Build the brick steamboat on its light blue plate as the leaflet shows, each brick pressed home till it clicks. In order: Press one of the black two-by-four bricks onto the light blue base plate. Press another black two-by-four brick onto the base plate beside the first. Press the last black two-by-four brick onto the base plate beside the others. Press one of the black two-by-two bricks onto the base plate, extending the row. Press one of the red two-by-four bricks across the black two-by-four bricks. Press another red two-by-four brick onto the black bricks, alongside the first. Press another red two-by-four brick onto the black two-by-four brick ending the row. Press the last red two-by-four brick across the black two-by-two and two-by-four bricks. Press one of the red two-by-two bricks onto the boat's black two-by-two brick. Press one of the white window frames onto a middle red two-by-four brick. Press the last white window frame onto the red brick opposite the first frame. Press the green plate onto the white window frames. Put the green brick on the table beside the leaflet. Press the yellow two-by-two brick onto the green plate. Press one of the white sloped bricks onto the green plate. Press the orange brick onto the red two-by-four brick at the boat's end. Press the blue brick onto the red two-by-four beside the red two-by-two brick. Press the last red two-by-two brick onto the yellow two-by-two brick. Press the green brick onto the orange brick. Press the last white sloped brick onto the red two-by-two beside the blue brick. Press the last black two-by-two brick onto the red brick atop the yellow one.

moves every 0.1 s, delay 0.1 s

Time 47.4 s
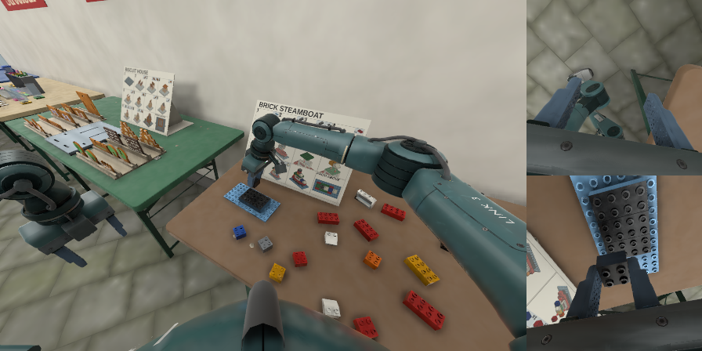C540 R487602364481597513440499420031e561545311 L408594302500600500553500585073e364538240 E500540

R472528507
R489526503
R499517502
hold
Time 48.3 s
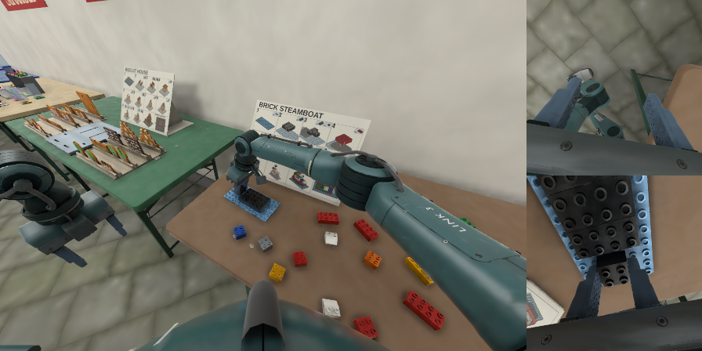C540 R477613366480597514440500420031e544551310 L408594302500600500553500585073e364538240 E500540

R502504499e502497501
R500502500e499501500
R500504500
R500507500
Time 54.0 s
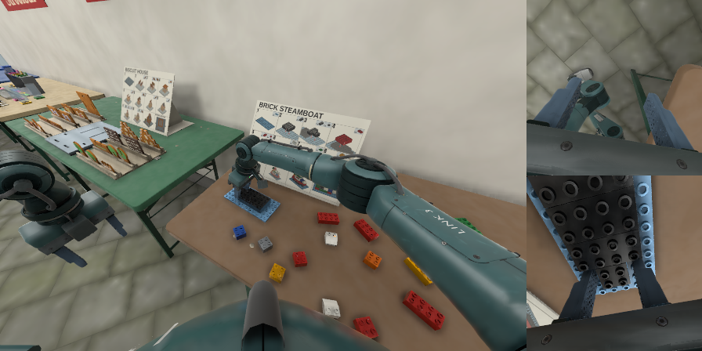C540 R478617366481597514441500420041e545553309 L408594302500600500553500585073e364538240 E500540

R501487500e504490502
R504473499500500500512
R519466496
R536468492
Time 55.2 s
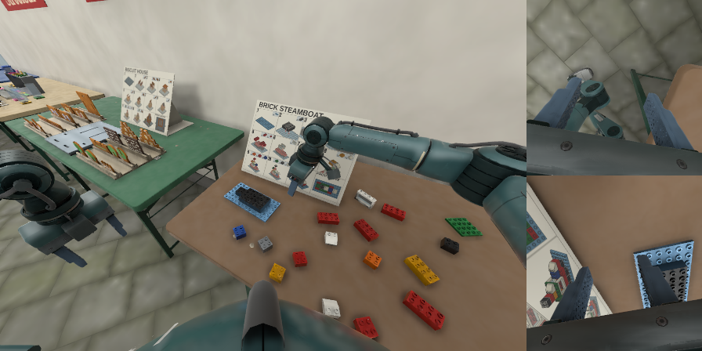C540 R529601354488599510440501420053e592543302 L408594302501600500553500585073e364538240 E500540

R563499485497500497500
R562499486497501497500
R562500488497501496500
R563501489497500496500e526495473
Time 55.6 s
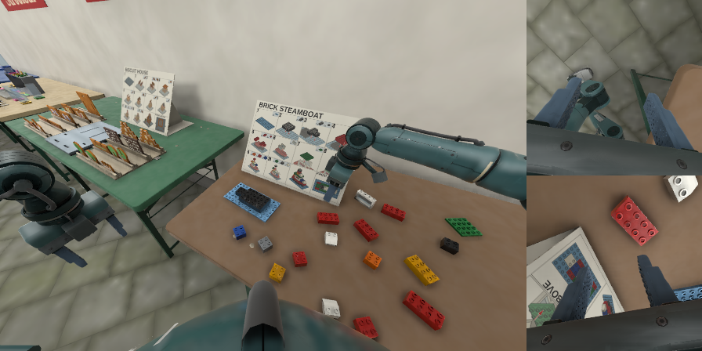C540 R556600348492600506439500421053e609542290 L408594302501600500553500585073e364538240 E500540

R563503491497500496500e523495473
R563504493497501497500e520497474
R563506495497501497500
R562508497498500497500
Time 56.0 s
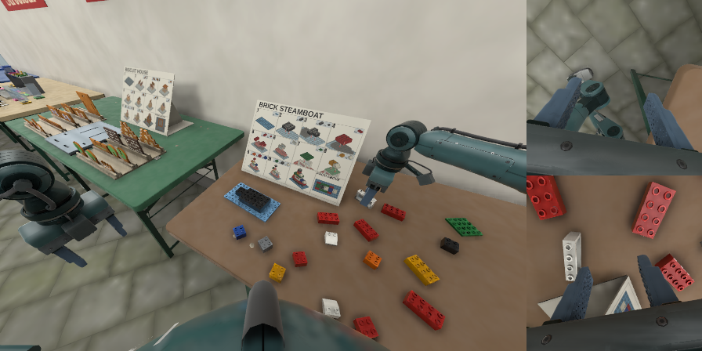C540 R583601344497600502439500421053e619540278 L408594302500600500553500585073e364537240 E500540

R559513499499500498500
R553518501
R533522502500500499500
R515522501
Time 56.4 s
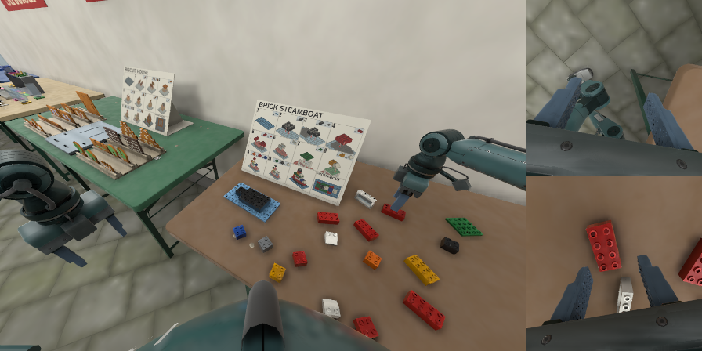C540 R607608344499600500439500421053e624541271 L408594302500600500553500585073e363538240 E500540

R504515500
hold
hold
hold
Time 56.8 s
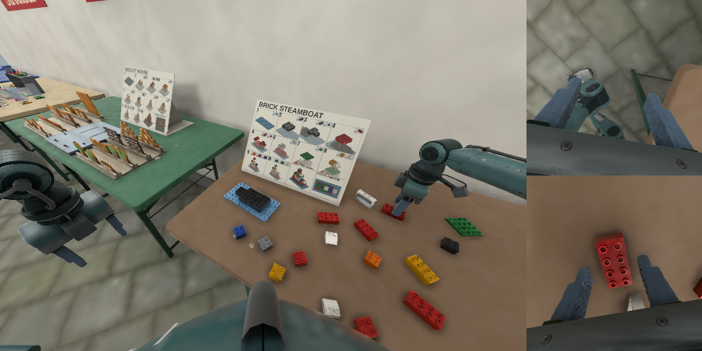C540 R609613344500600500439500421053e624543271 L408594302500600500553500585073e364538240 E500540

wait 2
R499510500500501500500
R499519500500501500468
R500516500
hold
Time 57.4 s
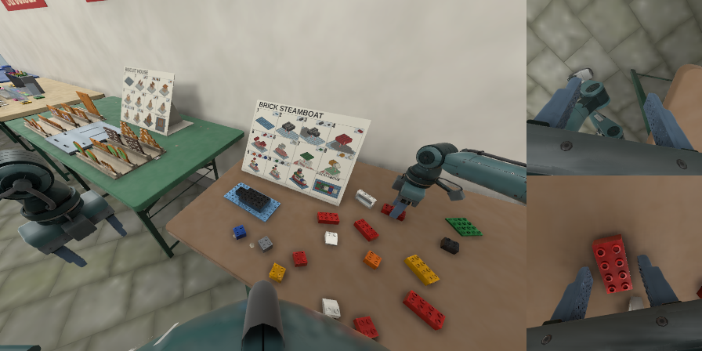C540 R609617344500600500438500421052e623545271 L408594302500600500553500585073e364538240 E500540

hold
hold
hold
hold
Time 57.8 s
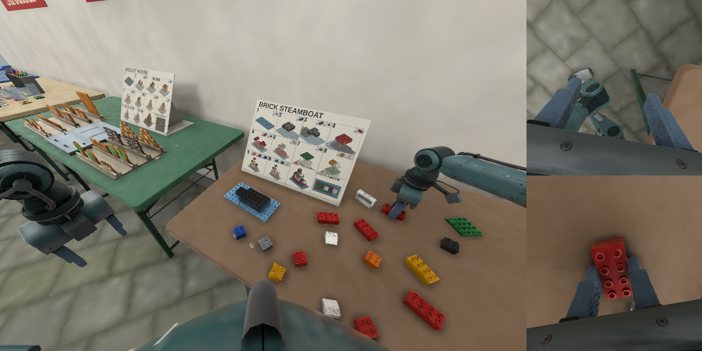C540 R609618344500600500438500421031e623545272 L408594302500600500553500585073e364538240 E500540

hold
R499487499e501493500
R495474497e503489497
R484465490e506487491
R470465483
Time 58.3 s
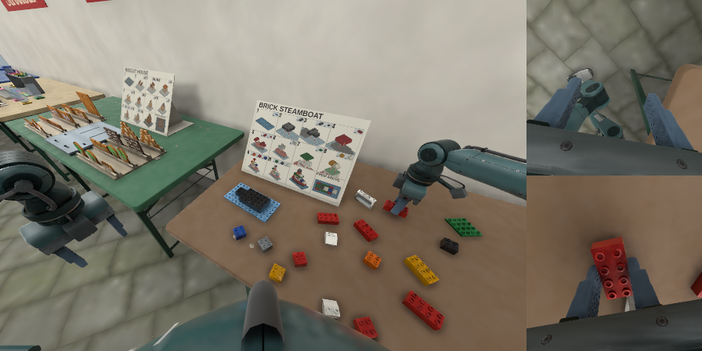C540 R607611343500600500438500421031e624543271 L408595302500600500553500585073e364537240 E500540

R455474485
R444486490
R438494498499499500500
R438498506
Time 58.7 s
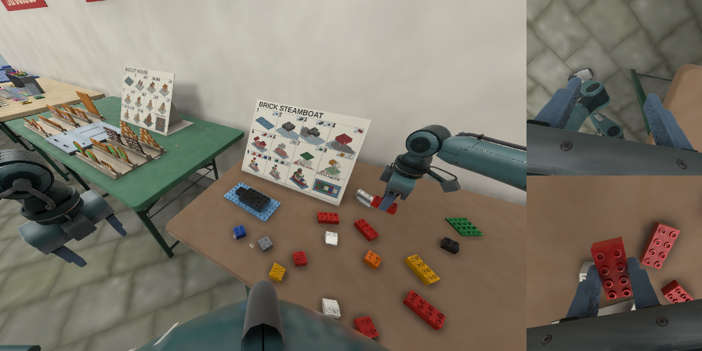C540 R587601337500600501438501421031e624540270 L408594302500600500553500585073e364538240 E500540

R437501511e475500536
R439502513e470498538
R439502515
R440503515500499500500
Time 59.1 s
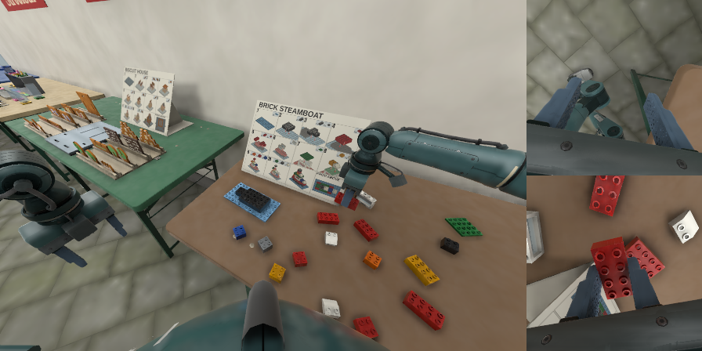C540 R560601342500600500439500421031e613539286 L408594302500600500553500585073e363537240 E500540

R439502516
R440503516
R439503516501499501500
R440503516e450501523
